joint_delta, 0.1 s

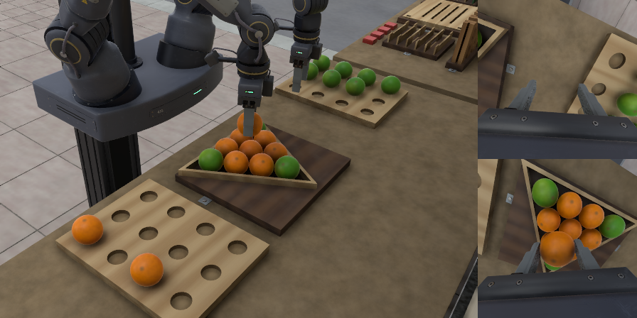R joints -22 39 3 103 -27 50 14, 432 -52 142, 0 0 -100, -51 86 0, 55. L joints 2 24 -7 121 -29 36 32, 376 262 107, 0 -1 -100, -29 96 -1, 70. Torso joints 542. Base. Camera 952 -806 701, -48 66 -58, 79 61 3

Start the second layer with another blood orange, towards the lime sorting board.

R454550507452508511542497 L595485505471507508346500 B500500500
